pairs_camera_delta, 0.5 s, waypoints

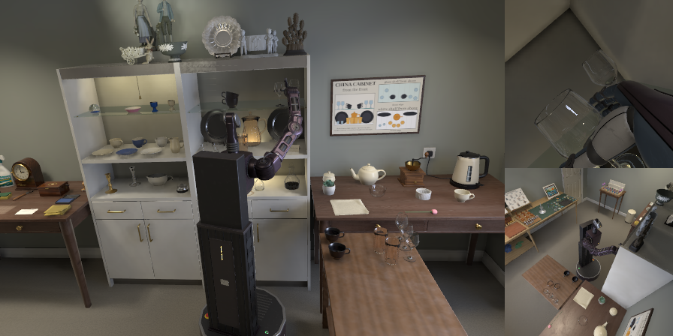R 179 -497 2229, -68 -9 72, 71 -28 64, 81, tips 14 -6 104, 17 89 103, 4 87 105, -11 85 102, -22 82 89. Base. Camera 1790, -6 -94 -35

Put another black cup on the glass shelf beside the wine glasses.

position x=+68 y=+51 z=-186 thumb thumb_x=-1 thumb_y=-3 thumb_z=-1 index index_x=+0 index_y=-2 index_z=+1 middle middle_x=+0 middle_y=+1 middle_z=+0 ring ring_x=+0 ring_y=+3 ring_z=+0 little little_x=-1 little_y=+5 little_z=-3 | base forward=+0 left=+0 turn_left=+0.0
